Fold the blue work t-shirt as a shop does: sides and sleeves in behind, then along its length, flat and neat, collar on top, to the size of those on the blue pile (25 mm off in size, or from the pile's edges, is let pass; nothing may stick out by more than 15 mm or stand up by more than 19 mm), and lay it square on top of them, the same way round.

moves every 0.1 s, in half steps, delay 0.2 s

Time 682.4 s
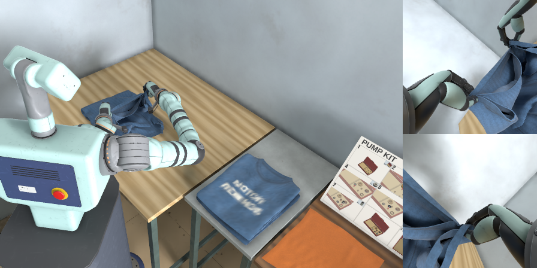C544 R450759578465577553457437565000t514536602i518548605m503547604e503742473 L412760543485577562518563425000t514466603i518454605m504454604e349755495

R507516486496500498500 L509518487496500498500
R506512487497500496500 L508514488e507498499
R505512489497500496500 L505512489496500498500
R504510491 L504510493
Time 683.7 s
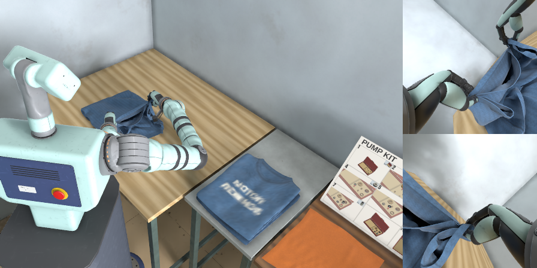C544 R455767574467581549455441567000t514536602i518548605m503547604e505744469 L416768538487581558519559422000t514466603i518454605m504454604e352757492

R496496500
L496498500
hold
R498496499
hold
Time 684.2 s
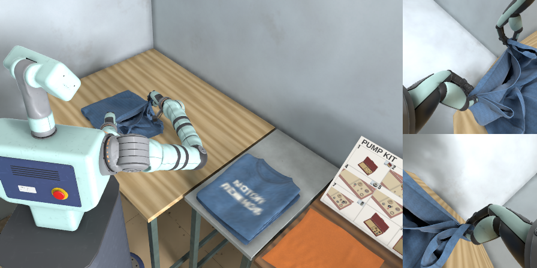C544 R454767574467581549455441567000t514536602i518548605m503547604e504744469 L416768538487581558519559422000t514466603i518454605m504454604e352757492

L499496497
hold
hold
R497498496 L499500497
R500502496 L500502496
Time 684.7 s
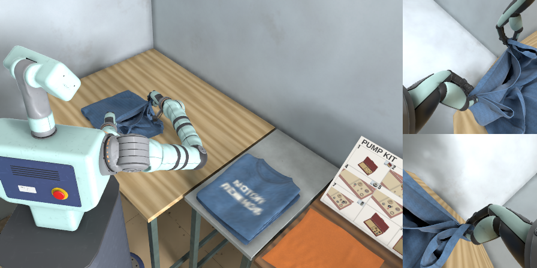C544 R454767574467581549455441567000t514536602i518548605m503547604e504744469 L416768538487581558519559422000t514466603i518454605m504454604e352757492

R501504494498500499500 L501504494497500501500
R504506493496500498500 L504506493496500500500
R504508491497500496500 L506508492496500498500
R505512489497500496500 L507510490496500498500
